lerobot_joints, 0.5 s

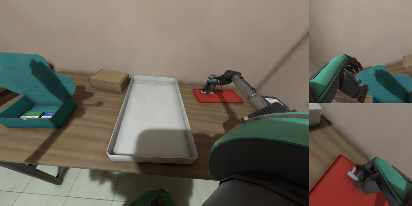R joints 22 68 4 52 68 -54 -10, 456 -744 841, 0 0 -100, 88 -47 0, 7, tips 16 37 124, 22 59 126, 5 58 125, -13 56 122, -28 56 109. L joints 61 26 -17 111 22 -81 21, 630 181 1168, 58 -5 -81, -81 9 -58, 45, tips 15 -17 124, 21 -77 125, 4 -77 125, -13 -78 121, -28 -79 109. Torso joints 224. Base. Head -31 35. Camera 140 -46 1279, 60 -42 -68, -52 -85 8
{"right_j1.pos": 22.2, "right_j2.pos": 68.3, "right_j3.pos": 4.0, "right_j4.pos": 52.2, "right_j5.pos": 68.2, "right_j6.pos": -54.3, "right_j7.pos": -9.8, "right_grip.pos": 7, "right_thumb_x.pos": 15.8, "right_thumb_y.pos": 36.9, "right_thumb_z.pos": 124.4, "right_index_x.pos": 21.7, "right_index_y.pos": 59.2, "right_index_z.pos": 125.6, "right_middle_x.pos": 4.6, "right_middle_y.pos": 58.5, "right_middle_z.pos": 124.7, "right_ring_x.pos": -13.0, "right_ring_y.pos": 56.4, "right_ring_z.pos": 121.5, "right_little_x.pos": -27.9, "right_little_y.pos": 56.0, "right_little_z.pos": 109.2, "left_j1.pos": 61.2, "left_j2.pos": 25.9, "left_j3.pos": -17.4, "left_j4.pos": 110.9, "left_j5.pos": 22.2, "left_j6.pos": -81.0, "left_j7.pos": 21.0, "left_grip.pos": 47, "left_thumb_x.pos": 14.9, "left_thumb_y.pos": -16.8, "left_thumb_z.pos": 123.9, "left_index_x.pos": 21.0, "left_index_y.pos": -76.9, "left_index_z.pos": 125.0, "left_middle_x.pos": 3.7, "left_middle_y.pos": -77.2, "left_middle_z.pos": 125.2, "left_ring_x.pos": -12.9, "left_ring_y.pos": -77.5, "left_ring_z.pos": 121.2, "left_little_x.pos": -27.7, "left_little_y.pos": -79.0, "left_little_z.pos": 109.1, "t1.pos": 223.5, "forward.pos": 0.0, "left.pos": 0.0, "turn_left.pos": 0.0, "pan.pos": -31.4, "tilt.pos": 35.5}

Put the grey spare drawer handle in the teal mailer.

{"right_j1.pos": 21.7, "right_j2.pos": 70.5, "right_j3.pos": 5.2, "right_j4.pos": 54.4, "right_j5.pos": 68.7, "right_j6.pos": -56.8, "right_j7.pos": -8.2, "right_grip.pos": 0, "right_thumb_x.pos": 15.9, "right_thumb_y.pos": 53.2, "right_thumb_z.pos": 118.4, "right_index_x.pos": 20.5, "right_index_y.pos": 48.5, "right_index_z.pos": 121.6, "right_middle_x.pos": 4.7, "right_middle_y.pos": 54.7, "right_middle_z.pos": 122.9, "right_ring_x.pos": -12.7, "right_ring_y.pos": 54.3, "right_ring_z.pos": 120.7, "right_little_x.pos": -27.9, "right_little_y.pos": 56.2, "right_little_z.pos": 109.2, "left_j1.pos": 61.2, "left_j2.pos": 25.9, "left_j3.pos": -17.4, "left_j4.pos": 110.9, "left_j5.pos": 22.2, "left_j6.pos": -81.0, "left_j7.pos": 21.0, "left_grip.pos": 47, "left_thumb_x.pos": 15.0, "left_thumb_y.pos": -16.8, "left_thumb_z.pos": 123.9, "left_index_x.pos": 20.9, "left_index_y.pos": -76.9, "left_index_z.pos": 125.0, "left_middle_x.pos": 3.7, "left_middle_y.pos": -77.2, "left_middle_z.pos": 125.2, "left_ring_x.pos": -12.9, "left_ring_y.pos": -76.8, "left_ring_z.pos": 121.2, "left_little_x.pos": -28.0, "left_little_y.pos": -78.4, "left_little_z.pos": 109.5, "t1.pos": 223.5, "forward.pos": 0.0, "left.pos": 0.0, "turn_left.pos": 0.0, "pan.pos": -31.4, "tilt.pos": 35.5}
